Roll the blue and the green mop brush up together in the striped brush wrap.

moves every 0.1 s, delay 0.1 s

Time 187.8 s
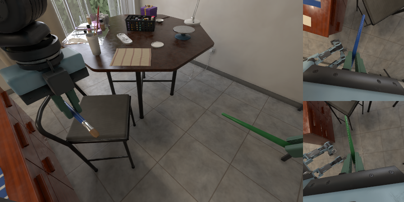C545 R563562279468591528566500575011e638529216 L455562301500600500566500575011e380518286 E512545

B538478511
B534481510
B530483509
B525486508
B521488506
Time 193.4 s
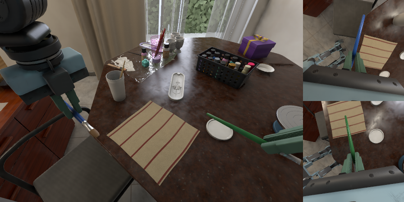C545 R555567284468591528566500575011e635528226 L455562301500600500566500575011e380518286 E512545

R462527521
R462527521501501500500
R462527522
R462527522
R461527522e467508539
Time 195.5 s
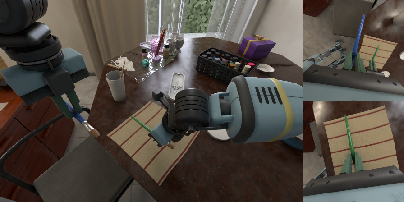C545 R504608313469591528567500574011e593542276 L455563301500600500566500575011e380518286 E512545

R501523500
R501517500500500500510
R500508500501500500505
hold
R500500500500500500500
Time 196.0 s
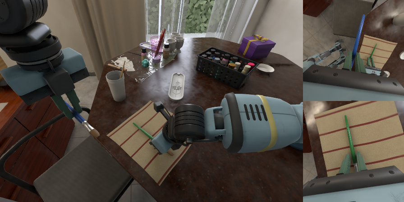C545 R504618313469590529567500574016e593549276 L455563301500600500566500575011e380518286 E512545

hold
hold
hold
R500493500e499492501 L504505501
R500485499 L509511503
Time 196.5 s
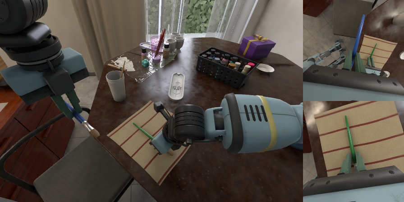C545 R504618313468590529568500574016e593549276 L455563301500600500566500575011e380518286 E512545

R503479495499500499500 L515519505
R506478490498500497503 L521525506
R511484479496500495500 L526532507
R517493467494500493504 L529536508
R521497457492500491500e509485495 L531537509e528508521
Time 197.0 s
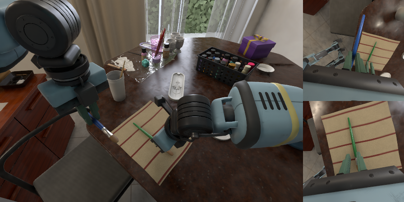C545 R508608306473593525567500574023e596540275 L466576304500600500566500575011e391522296 E512545

R524499452490500490504e507485495 L531537509500501500500
R526499450490500489500e506488495 L530537509
R525498450490500489500e507490495 L530538509
R523497454491500490500e503490496 L531537509501500499500
R521499459492500491503e501491497 L530537508
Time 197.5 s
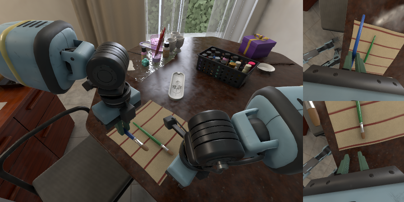C545 R519606282489599510567500574027e600534272 L481593308499600499567501574011e405526304 E512545

R516500468493500493500 L525535506
R510499480495500495500 L520531504
R504500490 L514524501
L508516500
L503507500
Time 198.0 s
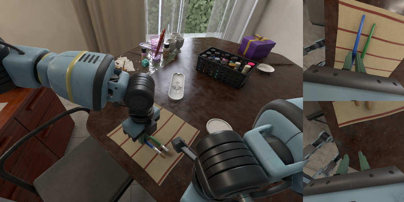C545 R526606268500600500567500574030e600532271 L494611311500600500567500574011e419536309 E512545

R500500500 L501502499500501500500
hold
L500500500
L500501500
L503503500
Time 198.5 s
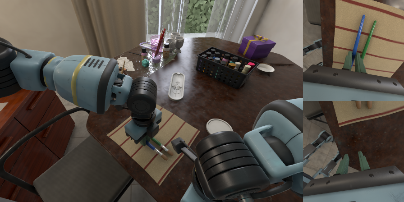C545 R526606268500600500567500574030e600532271 L494613311500600500567500574011e420537310 E512545

L505506500
L504509500
L501510500500500500510
L500507500500500500505
hold
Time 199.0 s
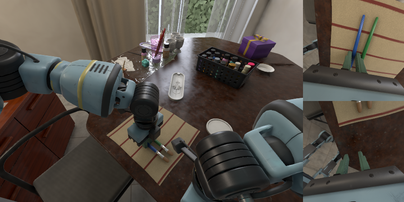C545 R526606268500600500567500574030e600532271 L496617311500600500567500574020e422540310 E512545

L500500500
L500499500
L500495500
L500490500500500500523
L502490502
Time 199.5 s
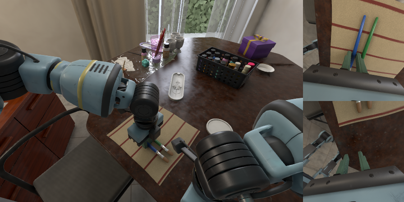C545 R526606268500600500567500574030e600532271 L496615311500600500567500574020e422539310 E512545

L505493505500500500540
L506497507500500500530
L506499507
L504504504e507500501
L501508502
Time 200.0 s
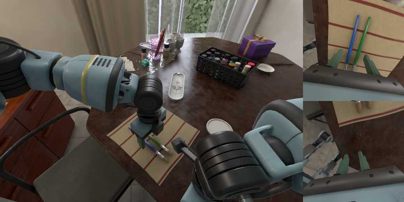C545 R526606268500600500567500574030e600532271 L499613314500600500567500574064e424538310 E512545

L500509501
L500509500
hold
hold
hold
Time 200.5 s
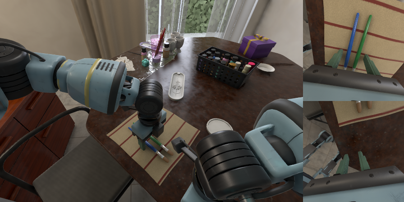C545 R526606268500600500567500574030e600531271 L499617314500600500567500574064e425539310 E512545

L500501500500500500483
hold
hold
hold
L499500500500500500490
L500500500500500500490
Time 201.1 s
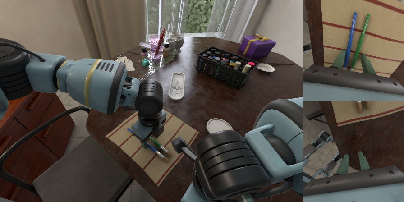C545 R526606268500600500567500574030e600532271 L499617314500600500567500574041e425539310 E512545

L500500500500500500490
L500500500500500500492
hold
hold
L500500500500500500491
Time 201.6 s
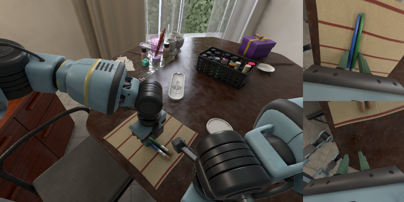C545 R526606268500600500567500574030e600532271 L499617314500600500567500574029e425539310 E512545

hold
hold
hold
hold
hold
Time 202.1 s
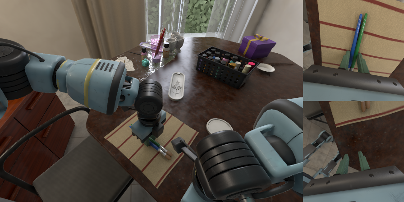C545 R526606268500600500567500574030e600532271 L499617314500600500567500574023e425539310 E512545

L500501500500500500506
hold
hold
hold
hold
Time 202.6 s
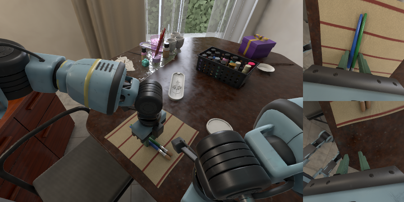C545 R526606268500600500567500574030e600532271 L499617314500600500567500574029e425539310 E512545

hold
L500493500
L499485500
L495480501500503500500
L489480502500507500500
L479486503500514500500e478489495
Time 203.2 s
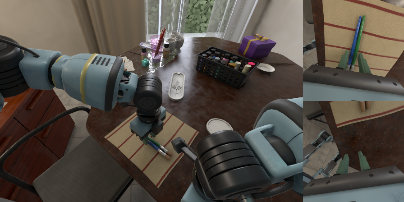C545 R526606268500600500567500574030e600532271 L498611314500600500569500573029e423537310 E512545

R499500501500499500500 L469494504500520500500
R496501503500496500500 L461498505499525500500
R492501505500492500500 L457500505499528501500
R486501509500485500500 L457500505500528501500
R482503513500479500500 L460501505500526500500e466499485
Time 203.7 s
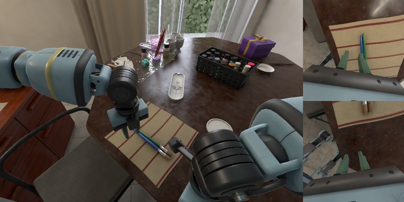C545 R524607269500600500563500578030e599532272 L481608316500600500591500542029e406535306 E512545

R478504516500474500500 L467504504500522500500
R475504518500471500500 L476509503500516500500
R475503518500471500500 L486513502500509501500
R477504517500473500500e476501509 L494515501
R481507514500478500500 L499510500500501500500
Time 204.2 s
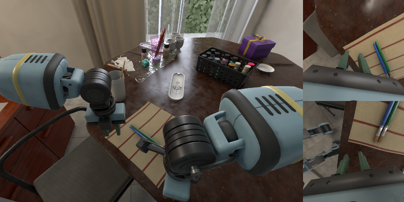C545 R513609278500600500520500598030e587535278 L465612318500600500600500508029e393537300 E512545

R485511511500483500500
R491514506500490500500
R497515503500496500500
R500510501
hold
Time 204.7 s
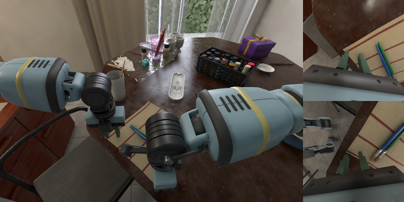C545 R506615283501600500493500600030e580538281 L465614318500600500600500507029e393538300 E512545

hold
hold
R496504503501500501500 L499505502
R493509505 L499510504
R494511504 L499511503
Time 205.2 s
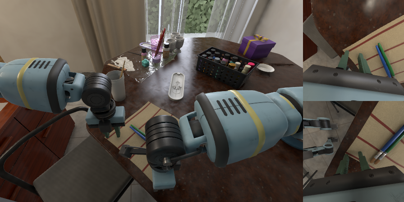C545 R505616283500600500493500600030e579539281 L465615319500600500600500507029e393539300 E512545

R497510502 L500509501
R500506500 L500505500
L499505500499500500500
L499505500
hold
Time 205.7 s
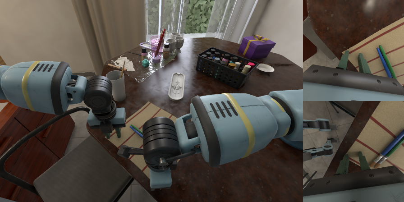C545 R504619284499600500493500600030e578541282 L465617320500600500600500507029e393540301 E512545

R501505501
R500505503 L501504500
R500505505500500500490 L504504500500500500490
R501504506 L506504500
R501504507501500500490 L506504500499500500490
R500504507501500500490 L506504500499500500491
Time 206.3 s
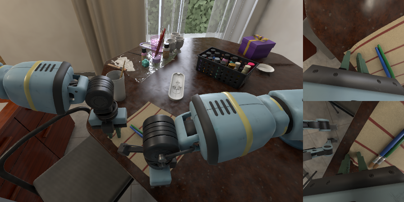C545 R503619286499600500493500600020e578541282 L466617320500600501600500507019e395540301 E512545

R500504507500500500490 L506504500499500500492
R501504505500500499495 L503504500500500500495
R501504502501500499495 L501504500
R501504501
hold
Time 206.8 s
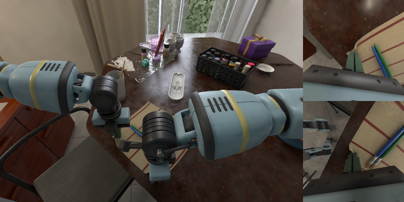C545 R503619288500600500493500600002e577541282 L468617320500600501600500507002e397540302 E512545

L500504500499500500500
hold
hold
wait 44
R501501501500504501500 L499501500499496500500e500498500
R501497501501509502500 L499497500498491499500e499496499
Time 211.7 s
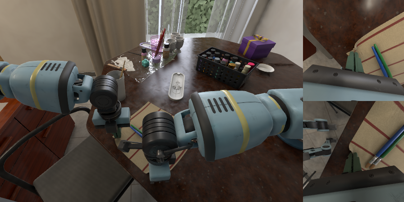C545 R503619288500600501493499600002e577541282 L469617320500600500600500507002e397540302 E512545

R502490501502515502500 L500490501498485498500
R502485501502520503500 L501484503497480497500
R504485503501525504500 L503484505497475498500
R506486506501528503500 L506487507497472499500
R508487508500530503500e510491496 L508488508497471500500e506493503
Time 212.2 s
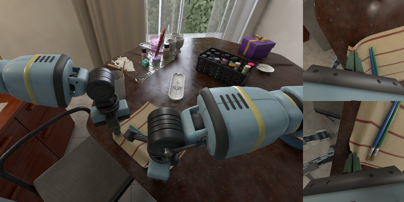C545 R505613289495600504529498596002e583539280 L469611321504600496591498542002e396538302 E512545

R507488508500530503500 L507489509497471500500e507493503
R507490508499529503500 L507490509498471501500e507493503
R508492509499529502500 L507492509498470501500
R509498510498529500500 L508497509499470502500
R508503510497529499500 L508503510501471503500
